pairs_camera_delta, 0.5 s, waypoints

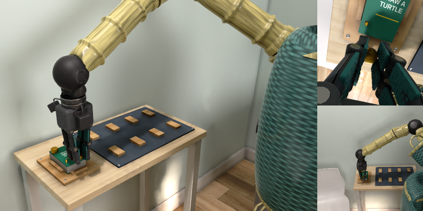R -220 131 875, -3 91 40, 71 -27 66, 17. Camera 551, 3 -92 -40

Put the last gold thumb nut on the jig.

position x=-10 y=+2 z=-3 rotation rx=+0.0 ry=-0.2 rz=+0.5 grip=-7
